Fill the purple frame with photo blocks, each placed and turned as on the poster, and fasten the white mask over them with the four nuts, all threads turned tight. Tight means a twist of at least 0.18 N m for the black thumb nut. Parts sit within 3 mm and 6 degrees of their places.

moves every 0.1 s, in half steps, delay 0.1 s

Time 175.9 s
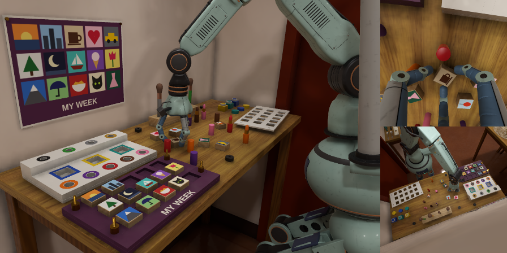C521 R493590464500600500448500586048t500468646i528516647m472516646e554466466

Rt500505500i495497500m505498500
Rt500501500i498499499m501499500
Rt500504499i494496498m506497498
Rt500504500i496497500m504498500
Ri500500501m501500501
Rt500503501i501502501m498501501
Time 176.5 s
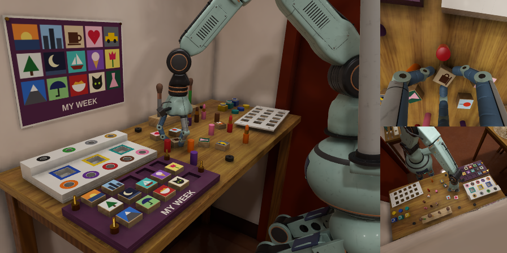C521 R493590465500600500448500586040t500472646i524513646m475514646e554466466

Rt500504501i501502500
Rt500504501
Rt500502499i494497498m506497498
Rt500504498i490495497m510495497
Rt500501500i496497500m504498500
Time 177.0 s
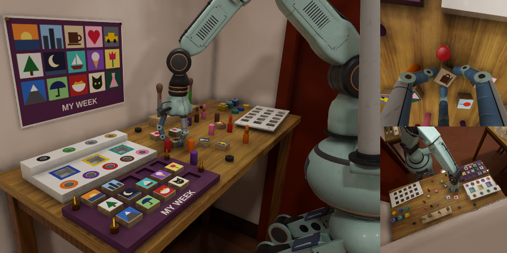C521 R493590465500600500448500586038t500478647i525514647m474515647e554466466

Rt500504499i497499499m503499499
R500498500t500506498i495498498m505498498
R500488500m506498498
R500476500500498500500i494497498
R500452500500492500500t500503499
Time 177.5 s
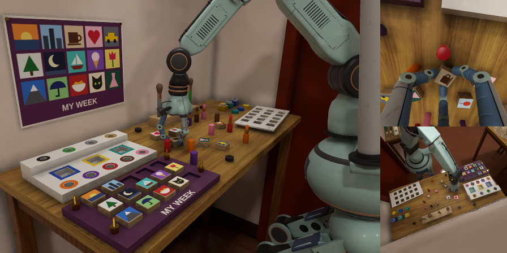C521 R493589465500600500448500586034t500480646i524513646m475513646e555465466

R498434496500482500500
R492440478500458500500i493498498
R484456460500436500500m506498498
R478476448501426498500
R478494445500424500500
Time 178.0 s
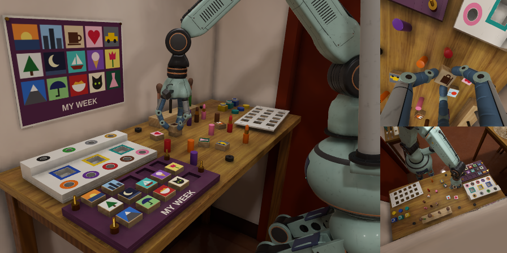C521 R492575460500600500425500566034t500480646i524513646m475514646e560460464

R479502447500424500500
R480500449502424501500
R480500449500424500500
R481500451500424500500
R481502453500426500500
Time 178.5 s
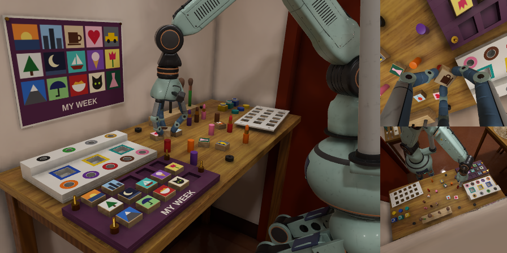C521 R486574445500600500400500498034t500480646i523513646m475514646e556462458

R483500452500424500500
R481500453500424500500
R481500453499424502500
R481500453499424502500
R483500455500424500500t500502500i493499498m507498498
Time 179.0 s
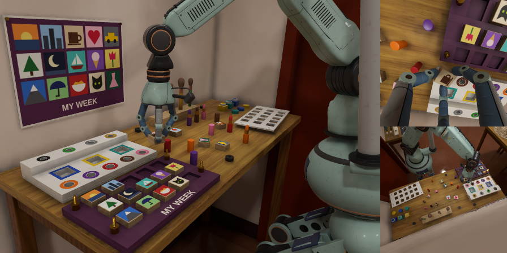C521 R481575432500600500426500432034t500480646i523513646m475514646e553466452

R481500453502424501500
R481500453502426501500
R483500452500424500500m507499498
R481502451500424500500
R480500449500424500500
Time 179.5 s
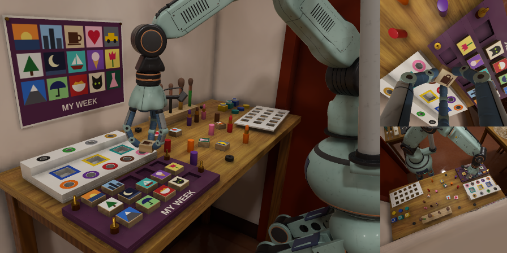C521 R477575419500600500490500400034t500480646i523514646m475514646e549471445

R480500449499426502500
R479500447499424502500
R478502445502424501500
R480516449502428501500
R483530458500436500500
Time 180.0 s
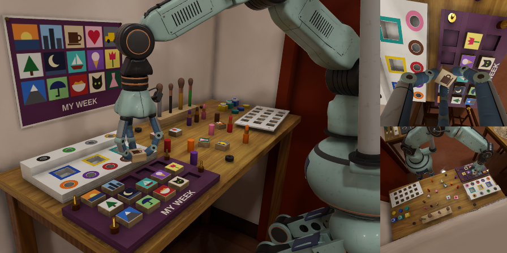C521 R471575405500600500559500419034t500480646i523514646m475514646e544479437

R490538474499458502500
R496542492499480502500
R500526500500492500500t500501499
hold
R500500500
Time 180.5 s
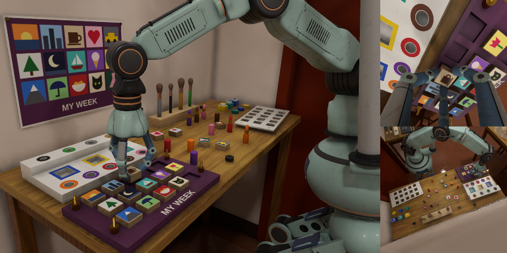C521 R469584399500600500583500444034t500480646i523514646m475514646e541486432

hold
hold
R499502504500498500500
R496504507500496500500
R498506506
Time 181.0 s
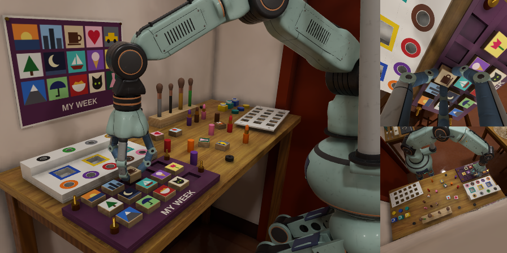C521 R469584399500600500583500445034t500480646i523514646m475514646e541486433

R499508502
R500508500
R500506500
R500504500t500501500
Rm507499498
